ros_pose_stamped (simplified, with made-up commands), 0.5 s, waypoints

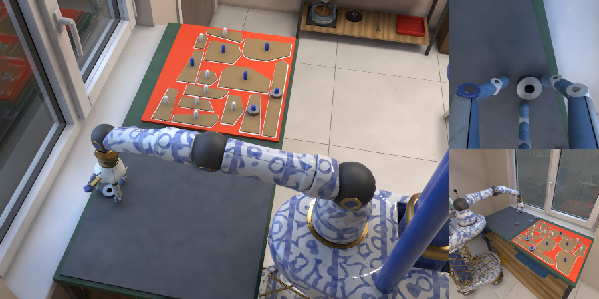R 726 -63 25, 10 2 -100, 63 -78 4, 61, tips 0 -38 146, 34 20 147, -32 19 146. Base. Camera 238 661 1233, 12 -61 -78, -98 -19 0
pose: {position: {x: 0.7262, y: -0.0629, z: 0.0249}, orientation: {x: 0.941, y: 0.334, z: 0.050, w: 0.005}}
gripper: {position: 0.0609}
thumb: {thumb_x: 0.0000, thumb_y: -0.0381, thumb_z: 0.1462}
index: {index_x: 0.0343, index_y: 0.0198, index_z: 0.1467}
middle: {middle_x: -0.0324, middle_y: 0.0191, middle_z: 0.1463}
base: {forward: 0.0000, left: 0.0000, turn_left: 0.000}

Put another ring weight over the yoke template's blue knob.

pose: {position: {x: 0.7170, y: -0.0644, z: 0.0248}, orientation: {x: 0.942, y: 0.335, z: 0.023, w: 0.001}}
gripper: {position: 0.0607}
thumb: {thumb_x: 0.0000, thumb_y: -0.0375, thumb_z: 0.1462}
index: {index_x: 0.0330, index_y: 0.0186, index_z: 0.1464}
middle: {middle_x: -0.0338, middle_y: 0.0188, middle_z: 0.1460}
base: {forward: 0.0000, left: -0.0001, turn_left: 0.000}
